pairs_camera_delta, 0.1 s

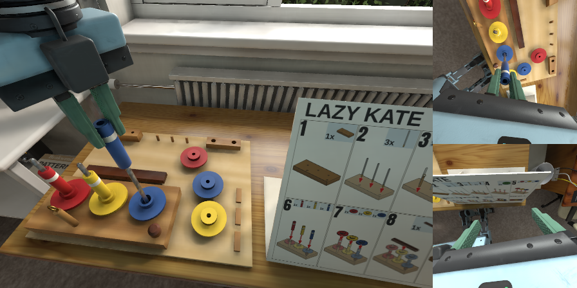R 409 -25 116, 0 69 72, 100 -4 3, 110. L -143 -16 237, 0 69 73, 60 -58 55, 19. Base. Head -3 46. Camera 409, 0 -69 -72

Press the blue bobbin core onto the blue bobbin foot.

R: position x=+0 y=+0 z=+0 | L: position x=+0 y=+0 z=+0 grip=-11 | base forward=+0 left=+0 turn_left=+0.0
